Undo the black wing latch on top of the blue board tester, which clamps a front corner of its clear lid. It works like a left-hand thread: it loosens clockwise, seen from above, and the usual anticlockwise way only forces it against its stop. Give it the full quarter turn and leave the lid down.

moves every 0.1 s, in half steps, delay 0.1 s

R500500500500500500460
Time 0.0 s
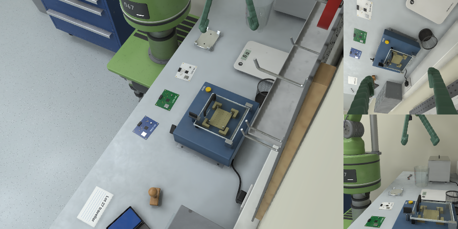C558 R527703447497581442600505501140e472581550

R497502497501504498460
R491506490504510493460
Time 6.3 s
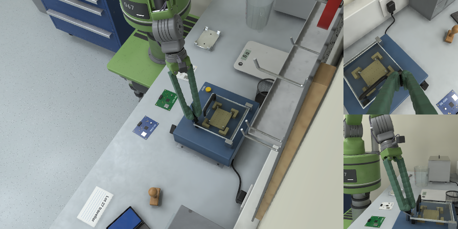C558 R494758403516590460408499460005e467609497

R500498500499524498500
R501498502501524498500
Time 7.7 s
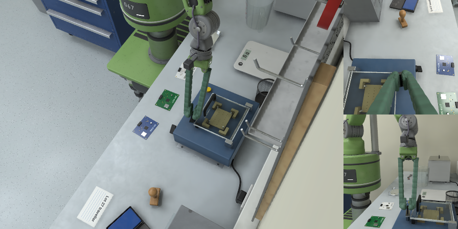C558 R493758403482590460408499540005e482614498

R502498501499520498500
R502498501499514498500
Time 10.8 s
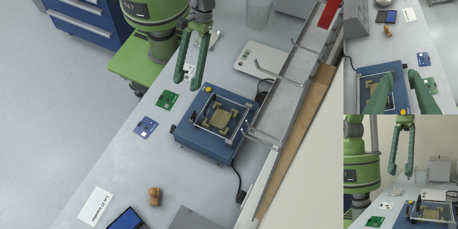C558 R490728415476590464417500555040e477596516

hold
hold
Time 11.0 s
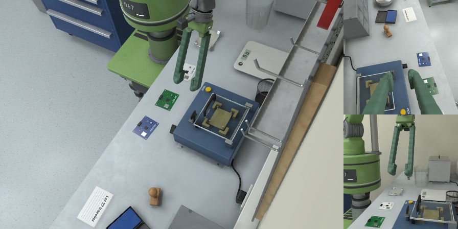C558 R490727415476590464417500555040e476596516

hold
hold
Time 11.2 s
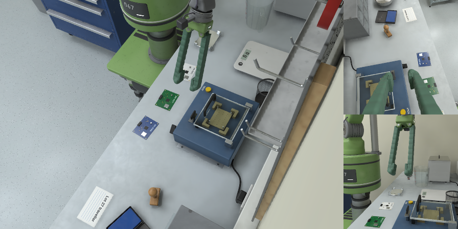C558 R490727415476590464417500555040e476596516

hold
hold
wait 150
done
